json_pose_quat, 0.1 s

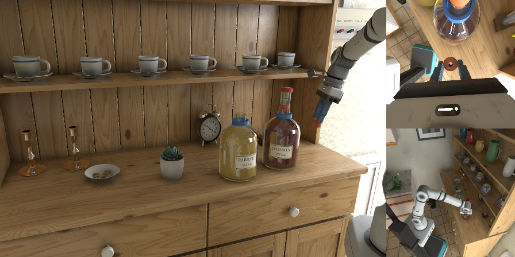R 257 -454 201, 25 7 -96, 28 -96 1, 35. Base. Camera 339 780 521, 30 -90 -31, -95 -31 1
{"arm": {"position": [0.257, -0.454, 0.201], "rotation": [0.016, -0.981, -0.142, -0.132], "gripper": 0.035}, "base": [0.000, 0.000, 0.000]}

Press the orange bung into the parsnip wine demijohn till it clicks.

{"arm": {"position": [0.284, -0.414, 0.231], "rotation": [0.012, -0.987, -0.082, -0.135], "gripper": 0.000}}
